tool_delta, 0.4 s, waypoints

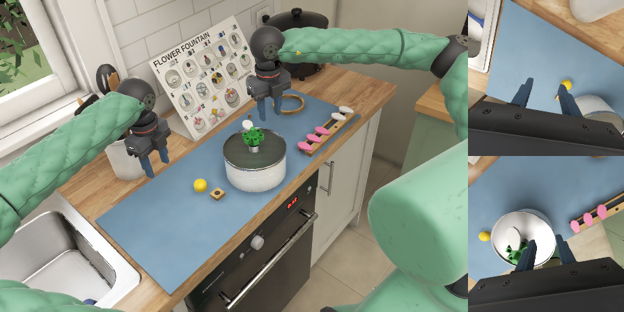R 42 619 863, 0 100 0, 89 0 46, 39. L -263 639 697, 0 100 -1, 51 0 86, 50. Camera 799, -6 67 74, 100 10 0

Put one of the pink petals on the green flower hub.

R470593602500500467500 L500499500
